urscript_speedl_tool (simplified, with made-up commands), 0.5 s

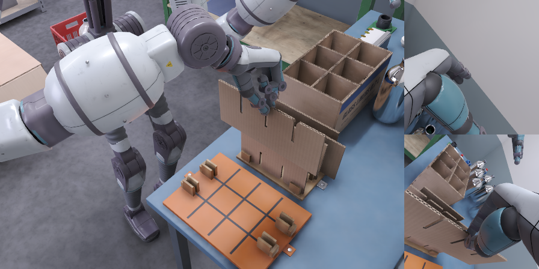R 111 566 601, 28 94 -20, 76 -9 64, 0, tips 21 49 153, 25 68 155, 8 56 79. L 463 443 826, 44 40 -80, -89 9 -45, 119, tips 21 13 152, 30 -130 154, 6 -130 154. Camera 1603, -3 74 68, 100 5 0

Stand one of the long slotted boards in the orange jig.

right: speedl(in_tool([-0.014, -0.214, 0.034, 0.05, -0.01, 0.02]), a=5)
right: rq_move(255)
right: set_thumb([0.000, -0.001, 0.001])
right: set_index([0.000, 0.005, 0.001])
right: set_middle([0.000, 0.000, 0.000])
left: speedl(in_tool([0.000, 0.000, 0.000, 0.00, 0.00, 0.00]), a=5)
left: rq_move(0)
left: set_thumb([0.000, 0.000, 0.000])
left: set_index([0.000, 0.000, 0.000])
left: set_middle([0.000, 0.000, 0.000])
